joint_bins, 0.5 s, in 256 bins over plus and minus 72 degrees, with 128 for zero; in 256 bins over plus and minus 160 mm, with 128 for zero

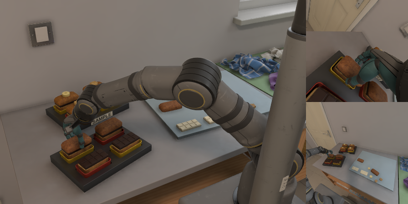R joints -64 41 -29 83 0 27 29, 501 362 75, 1 -2 -100, 96 28 0, 57, tips 12 4 105, 18 73 105, 3 74 105. Torso joints 535. Base. Camera -325 532 693, 76 -41 -51, -47 -88 1

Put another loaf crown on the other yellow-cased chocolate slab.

137 113 127 140 127 128 118 184 128 128 128 128 129 128 128 129 128 128 128 128 128
